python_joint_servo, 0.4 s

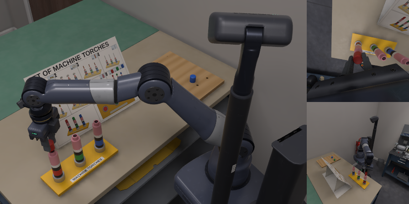R joints -59 51 37 0 91 18, 368 523 202, 0 1 -100, 67 -74 0, 27. Torso joints 520. Base. Camera -514 693 1147, 62 -40 -67, -54 -84 0
arm.servo_j([-1.038, 0.898, 0.639, 0.001, 1.595, 0.306])
arm.gripper.move(0.027)
torso.move(0.520)
base.move(0.000, 0.000, 0.000)

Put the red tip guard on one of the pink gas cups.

arm.servo_j([-1.036, 0.891, 0.667, 0.001, 1.575, 0.305])
arm.gripper.move(0.000)
